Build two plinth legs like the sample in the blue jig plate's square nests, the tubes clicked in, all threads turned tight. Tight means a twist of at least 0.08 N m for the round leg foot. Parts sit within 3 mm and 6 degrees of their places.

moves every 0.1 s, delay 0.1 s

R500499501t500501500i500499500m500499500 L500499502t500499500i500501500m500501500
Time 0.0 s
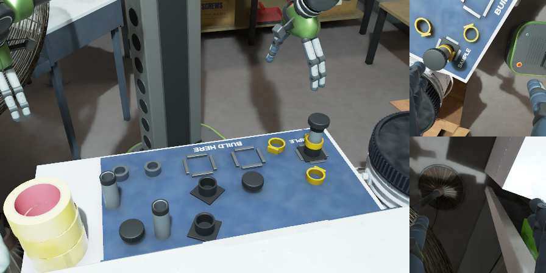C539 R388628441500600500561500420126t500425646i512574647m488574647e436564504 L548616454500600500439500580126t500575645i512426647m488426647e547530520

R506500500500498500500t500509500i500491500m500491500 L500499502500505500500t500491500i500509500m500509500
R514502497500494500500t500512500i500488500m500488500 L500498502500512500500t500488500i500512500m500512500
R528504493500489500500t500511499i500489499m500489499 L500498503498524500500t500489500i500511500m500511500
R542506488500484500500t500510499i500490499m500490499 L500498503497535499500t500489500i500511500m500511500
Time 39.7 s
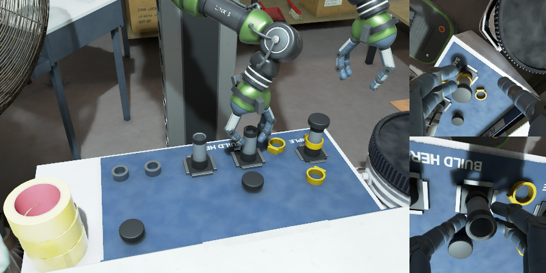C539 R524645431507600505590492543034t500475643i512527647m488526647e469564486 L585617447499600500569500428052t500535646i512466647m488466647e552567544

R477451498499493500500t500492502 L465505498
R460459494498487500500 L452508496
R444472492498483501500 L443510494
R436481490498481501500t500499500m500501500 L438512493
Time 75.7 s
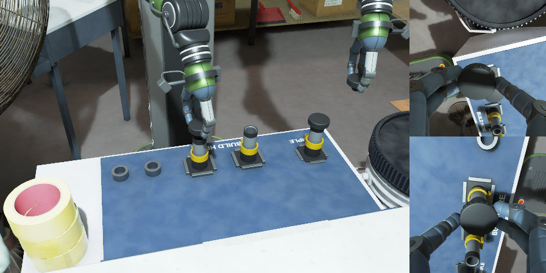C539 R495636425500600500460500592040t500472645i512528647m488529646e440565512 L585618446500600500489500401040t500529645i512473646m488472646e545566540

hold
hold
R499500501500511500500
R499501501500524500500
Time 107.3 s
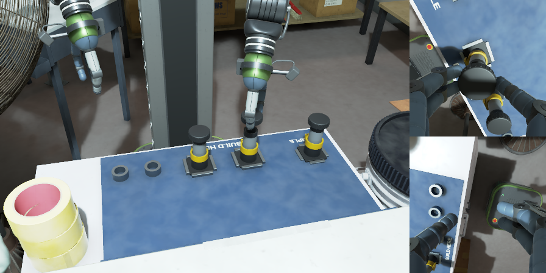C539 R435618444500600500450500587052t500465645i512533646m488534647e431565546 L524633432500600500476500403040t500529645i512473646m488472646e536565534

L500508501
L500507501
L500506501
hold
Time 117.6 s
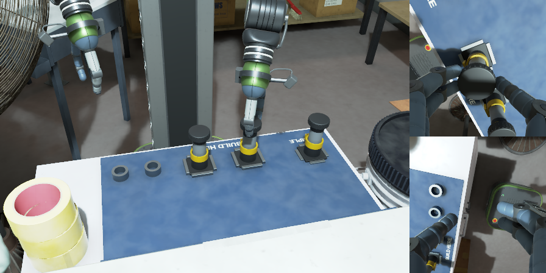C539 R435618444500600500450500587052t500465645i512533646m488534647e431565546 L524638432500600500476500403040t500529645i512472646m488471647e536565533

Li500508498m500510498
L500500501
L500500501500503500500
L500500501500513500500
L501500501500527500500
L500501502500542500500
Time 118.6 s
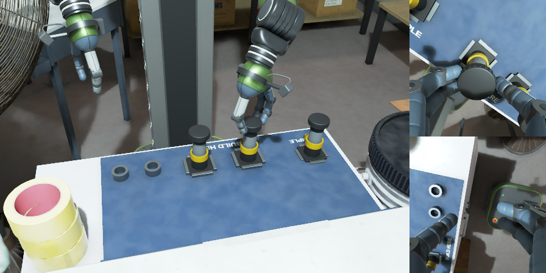C539 R435618444500600500450500587052t500465645i512533646m488534647e431565546 L524638432501600500419501441040t500528645i512472646m488472647e538563525

L500500502500569500500
L501500502501569500500
L501501502501569500500
L501501502501569500500
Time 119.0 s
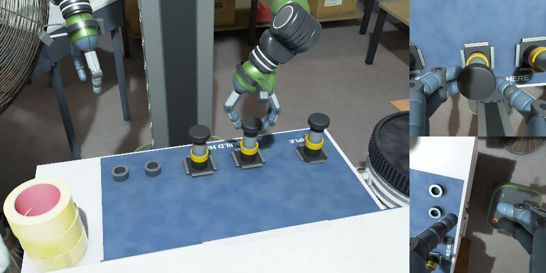C539 R435618444500600500450500587052t500465645i512533646m488534647e431565546 L524638432500600499404501527040t500528645i512472646m488472647e539557511

L501500502501569500500
L501500502501569499500
L501500502501568499500
L501500502501568499500
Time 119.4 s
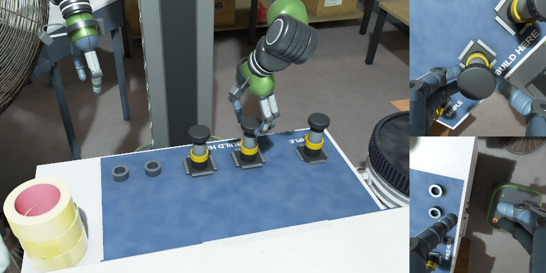C539 R435618444500600500450500587052t500465645i512533646m488534647e431565546 L524638432499600499444501583040t500528645i512472646m488472647e536549497

L502500502501569499500
L502500501501569498500
L502500501500569498500
L501500501500569498500
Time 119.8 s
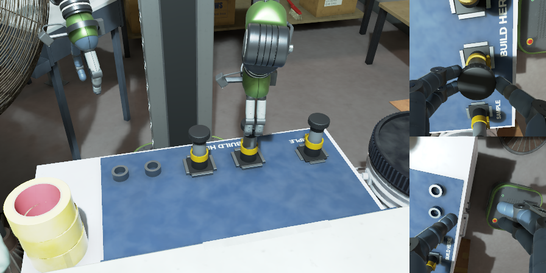C539 R435618444500600500450500587052t500465645i512533646m488534647e431565546 L524638432499600500520500598040t500528645i512472646m488472647e530546493

L501501501500569499500
L501501501500569499500
L502501501499569499500
L502500500499569499500
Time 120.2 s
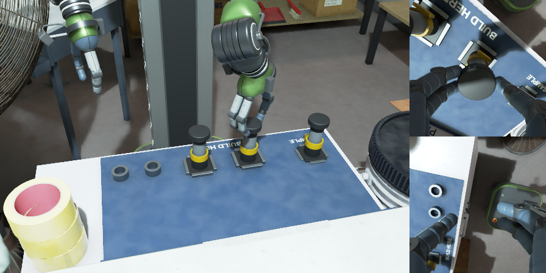C539 R435618444500600500450500587052t500465645i512533646m488534647e431565546 L524638432499600501584501554040t500528645i512472646m488472647e527553503

L501500500499569499500
L501500500499569499500
L500501500498570499500
L500501500498570499500
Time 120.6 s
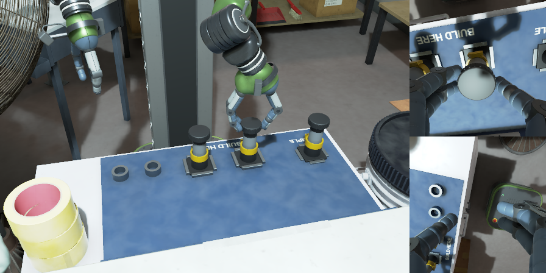C539 R435618444500600500450500587052t500465645i512533646m488534647e431565546 L524638432499600502594501467040t500528645i512472646m488472647e529560518

L500500501498569500500
L500500501498567500500
L500500501498564500500
L501500500498556500500
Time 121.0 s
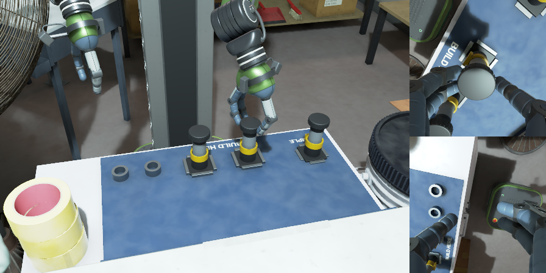C539 R435618444500600500450500587052t500465645i512533646m488534647e431565546 L524638432500600502551501414040t500528645i512472646m488472647e533564530

L501500500498545500500
L501500500499530501500
hold
hold
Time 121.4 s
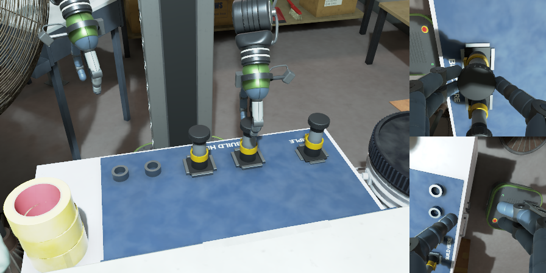C539 R435618444500600500450500587052t500465645i512533646m488534647e431565546 L524638432500600501504501400040t500528645i512472646m488471647e535565533

L500500501499501500500
hold
hold
hold
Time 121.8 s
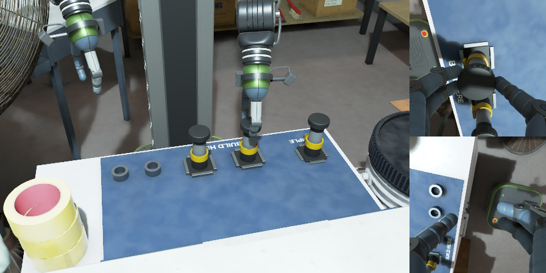C539 R435618444500600500450500587052t500465645i512533646m488534647e431565546 L524638432500600500502500400040t500528645i512472646m488471647e535565533

Lt500493498i500505499m500506498
Lt500499500i500501500m500501500
Lt500501500i500499500m500499500
L500499501t500502500i500497500m500497500
Lt500503500i500496500m500496500
Lt500506500i500494500m500494500
Lt500506500
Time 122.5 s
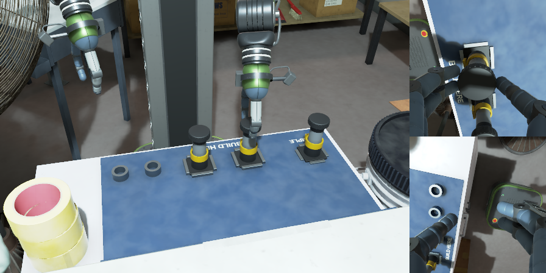C539 R435618444500600500450500587052t500465645i512533646m488534647e431565546 L524638432500600500502500400051t500534645i512467646m488466647e535565533

hold
hold
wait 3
L501499501500496500500
L501499501500486500500
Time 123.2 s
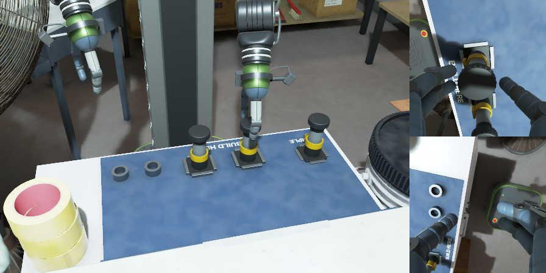C539 R435618444500600500450500587052t500465645i512533646m488534647e431565546 L524638432500600500502500400056t500537645i512465646m488464647e535565533

L500499501500472500500
L500500501500457500500
L500500501500446500500
L500499500500438500500
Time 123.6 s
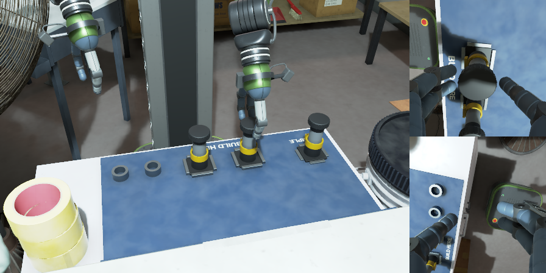C539 R435618444500600500450500587052t500465645i512533646m488534647e431565546 L525639432500600501536501407056t500537645i512465646m488464647e533564531

L500499500499434500500
L500498499499432499500
L501498500500431499500
L500498500500431499500
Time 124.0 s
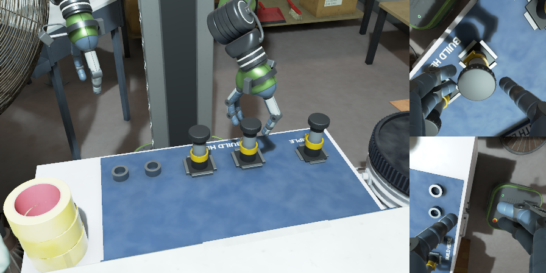C539 R435618444500600500450500587052t500465645i512533646m488534647e431565546 L525639432499600500594500467056t500537645i512465646m488464647e529561519

L500499501500431500500
L500499501500432500500
L501498502501432500500
L501498502501432500500
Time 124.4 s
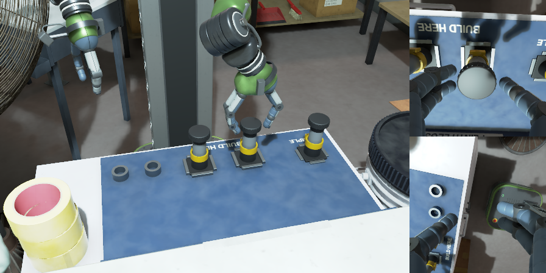C539 R435618444500600500450500587052t500465645i512533646m488534647e431565546 L524639432500600499593501536056t500537645i512465646m488464647e527553504

L501498502501431500500
L500499502501432500500
L501498501501432500500
L501498501500432500500
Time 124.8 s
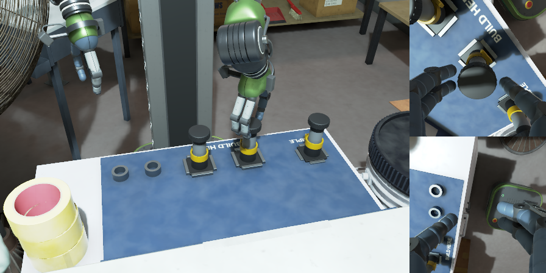C539 R435618444500600500450500587052t500465645i512533646m488534647e431565546 L524638432500600500530500595056t500537645i512465646m488464647e530546493

L501499501500431500500
L500499502500431501500
L500499502500432501500
L500499502500432501500
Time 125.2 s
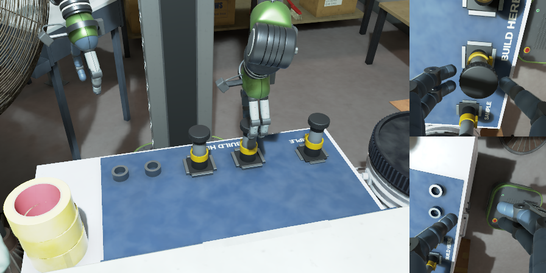C539 R435618444500600500450500587052t500465645i512533646m488534647e431565546 L524638432501600500461501592056t500537645i512465646m488464647e536549497

L500499501500432501500
L500499501500431501500
L500499502500431501500
L500499502500432500500
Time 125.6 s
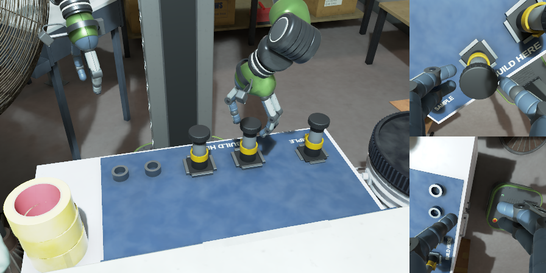C539 R435618444500600500450500587052t500465645i512533646m488534647e431565546 L524638432501600500407501536056t500537645i512465646m488464647e539557510

L500499502499432500500
L500499501499432500500
L500499501499432500500
L500499501499434500500
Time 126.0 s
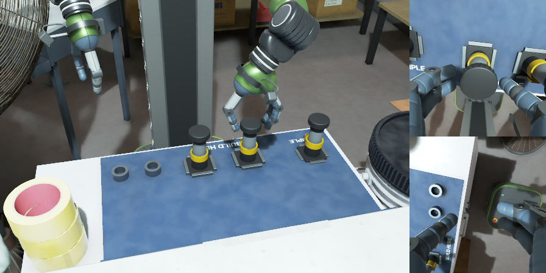C539 R435618444500600500450500587052t500465645i512533646m488534647e431565546 L524638432501600501409501458056t500537645i512465646m488464647e538563525

L500499501499437500500
L499499500498446500500
L499499500498456500500
L499499500499472500500
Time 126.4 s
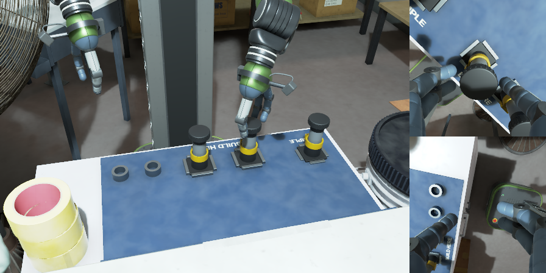C539 R435618444500600500450500587052t500465645i512533646m488534647e431565546 L525638432500600501459501409056t500537645i512465646m488464647e536565533

hold
hold
Lt500497500i500503500m500504500
L500500501t500495500i500505500m500505500
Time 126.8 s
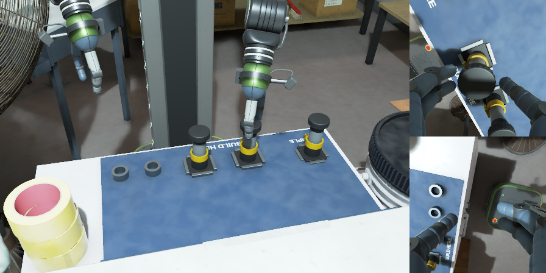C539 R435618444500600500450500587052t500465645i512533646m488534647e431565546 L524638432500600500476500403056t500537645i512465646m488464647e536565533

Lt500495500m500505500
Lt500495500i500505500m500505500
L500500501t500495500i500505500m500505500
Lt500495500i500505500m500505500
